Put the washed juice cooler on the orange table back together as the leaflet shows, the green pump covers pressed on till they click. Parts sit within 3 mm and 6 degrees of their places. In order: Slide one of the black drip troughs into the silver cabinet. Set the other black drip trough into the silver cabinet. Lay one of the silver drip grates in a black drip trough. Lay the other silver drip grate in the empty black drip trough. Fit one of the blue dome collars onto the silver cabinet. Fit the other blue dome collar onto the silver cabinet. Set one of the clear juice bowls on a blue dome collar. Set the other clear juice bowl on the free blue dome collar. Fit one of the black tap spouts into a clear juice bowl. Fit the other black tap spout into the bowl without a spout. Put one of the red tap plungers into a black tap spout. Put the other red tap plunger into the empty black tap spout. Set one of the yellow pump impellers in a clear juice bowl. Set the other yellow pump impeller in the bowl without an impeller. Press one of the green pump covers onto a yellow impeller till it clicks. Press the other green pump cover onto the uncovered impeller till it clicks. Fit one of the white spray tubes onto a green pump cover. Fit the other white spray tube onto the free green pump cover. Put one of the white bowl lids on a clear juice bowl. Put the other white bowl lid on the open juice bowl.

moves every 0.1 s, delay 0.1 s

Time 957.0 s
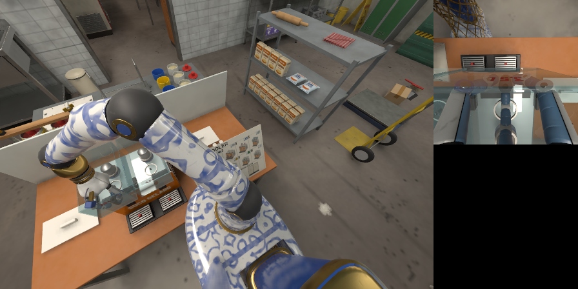C557 R403654284515596476401515499029t500477647i520511646m481511646e464554298

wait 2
R500488500t500498500i502501500m498501500
R500474500
R501465500i501501500
R503460502
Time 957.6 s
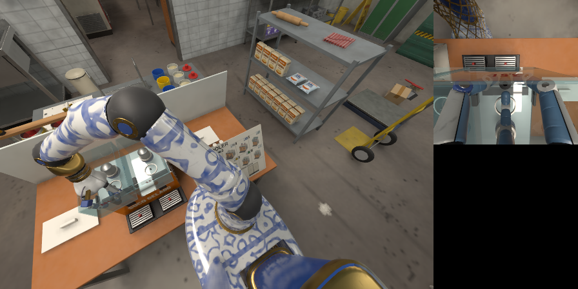C557 R403649284515596476401515499033t500475647i521512646m479512647e466552297

R510455511
R520455522
R529463533
R535474540499499499500
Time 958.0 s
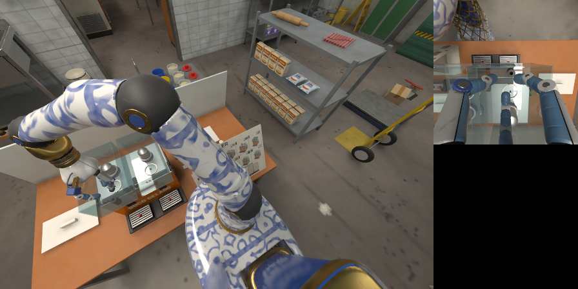C557 R407630289514596476401514499034t500475647i521512646m478513647e475545296

R538483544
R540489546
R541493547
R541497547
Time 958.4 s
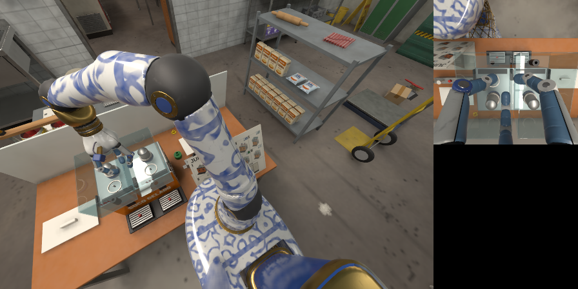C557 R423621307514596475401514498034t500475647i521512646m478513647e488538297

R541500547
R540504547
R540510546
R539517544500500499500
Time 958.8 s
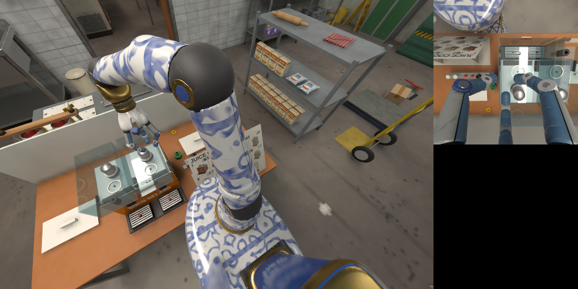C557 R441621327514596475401514498034t500475647i521512646m478513647e496536300

R536526542
R533534539500500499500
R528541533
R525548528
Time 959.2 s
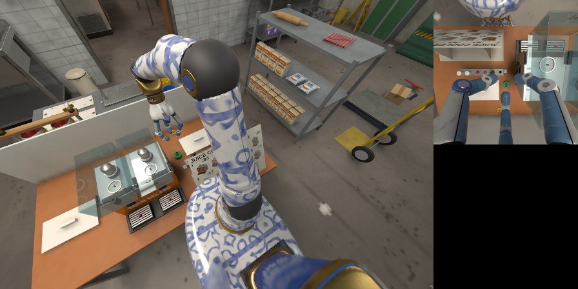C557 R457631345515595474401515498034t500475647i521512646m478513647e498539308

R520553521500500499500
R515557517
R511559512
R508560509
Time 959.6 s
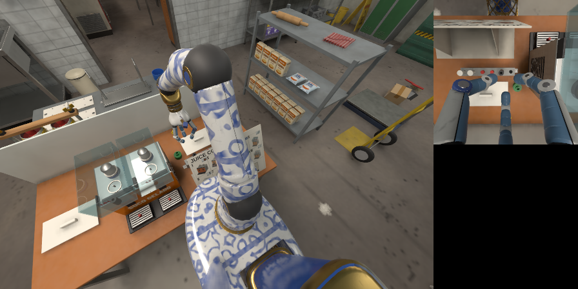C557 R466654355516595472401516498034t500475647i521512646m478513647e496547320

R505559505
R502556503
R501545501
R500530499501500500500
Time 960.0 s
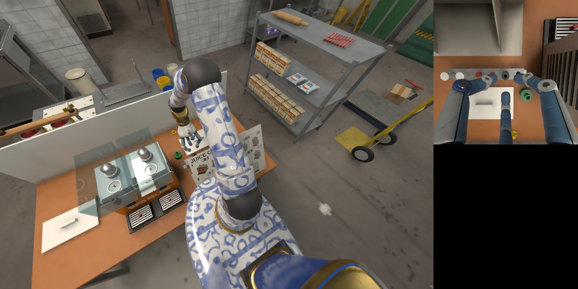C557 R469680358516595472401516498034t500475647i521512646m478513647e491559333

R500515499
hold
hold
hold
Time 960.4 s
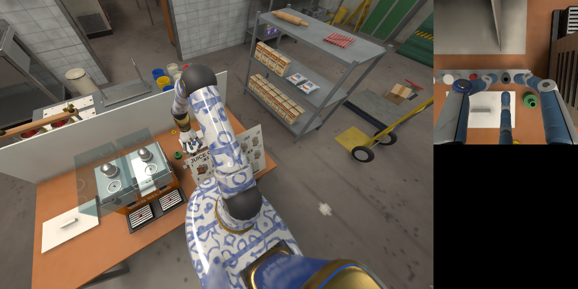C557 R469688358516595473401516498034t500475647i521512646m478513647e489564336

R499510499
R499519499500499500500
R500522500
R500521500
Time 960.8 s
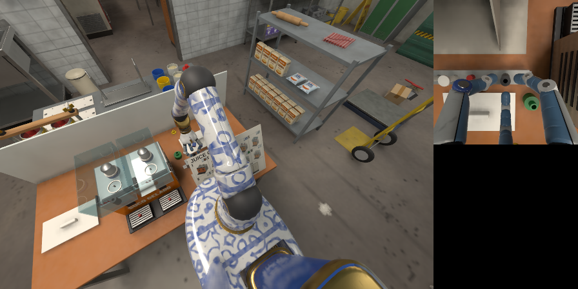C557 R469692358517595473401516497034t500475647i521512646m478513647e488567337

R500517500
R500513500
R500507500
hold
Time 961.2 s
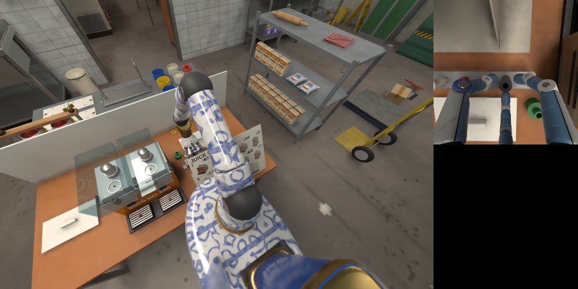C557 R469700358517595473401517497034t500475647i521512646m478513647e486572340

hold
Rt500503500i498499500m503498500
Rt500506500i496498500m505497500
hold
Rt500506500i496498500m505497500
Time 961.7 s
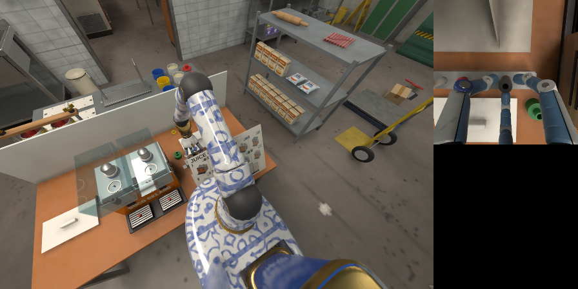C557 R469700358517595473401516497029t500478647i520512646m480511647e486572340

Rt500506500i496498500m505497500
Rt500506500i496497500m505497500
Rt500502499i498499499m503498499
Rt500505497i494496497m507496496
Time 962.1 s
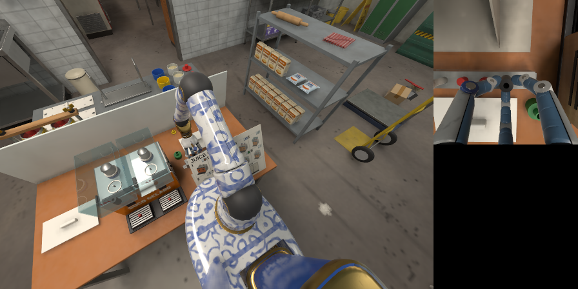C557 R469700358517595473401516497020t500483648i517510647m484509648e486572340

Rt500508495i490494494m511494493
Rt500510495i489493494m512493493
R500498500t500509496m511493494
R500488500
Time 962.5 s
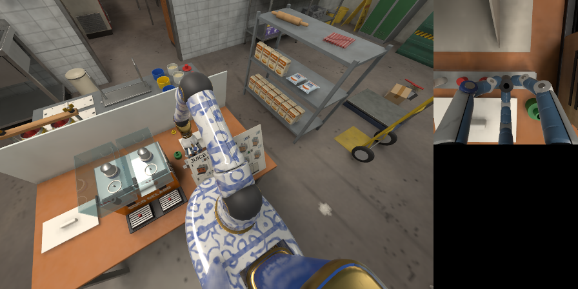C557 R469700358517595473401516497018t500483646i516509646m486509646e486572340

R500476500
R500469500t500507497i491495496m509495496
R499465499t500506498i493496497m507496497
R496456494499500500500t500507497i492496496m508495496
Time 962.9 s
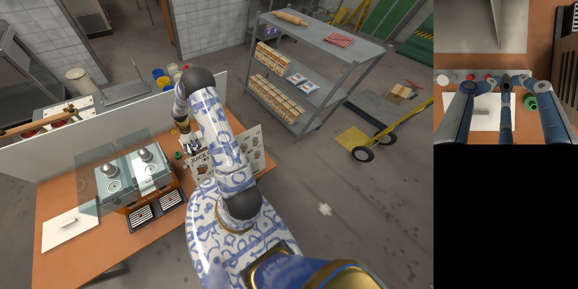C557 R469690358516595474401516497019t500483647i516509646m485509647e488566337

R493448490i491495495m509494495
R491443487498500499500t500508496i490494495m510494495
R489442486t500509496m511493494
R488441486498500499500
